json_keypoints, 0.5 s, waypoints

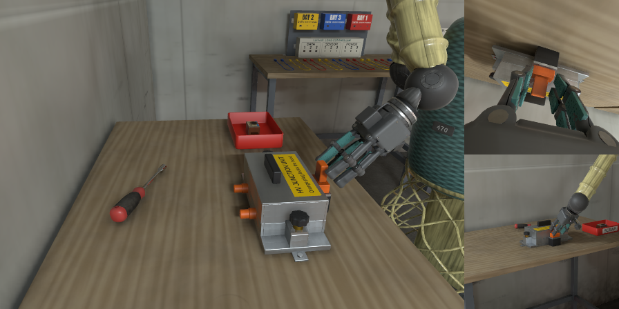R 666 80 91, 67 -22 -71, 32 95 1, 42. Base. Camera 1116 522 409, -40 -80 -44, -90 43 2
{"arm": {"points": [585.4, 106.6, 176.1, 655.6, 50.5, 90.8, 675.5, 109.1, 91.1]}, "base": [0.0, 0.0, 0.000]}

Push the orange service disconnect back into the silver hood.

{"arm": {"points": [524.0, 127.6, 241.6, 582.8, 38.6, 155.8, 625.3, 163.3, 156.8]}, "base": [0.1, 0.0, 0.000]}
